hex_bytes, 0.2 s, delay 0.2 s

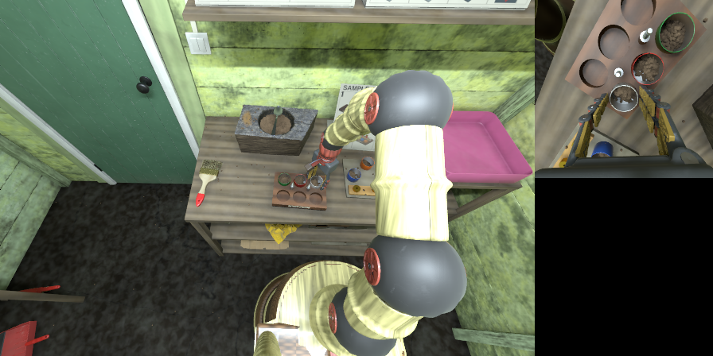R 217 865 491, -1 100 -1, -56 0 83, 64. Base. Head 2 60. Camera 1718, 0 86 50, 100 0 0

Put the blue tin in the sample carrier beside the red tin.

6D67837408027F67C7848800800800800800
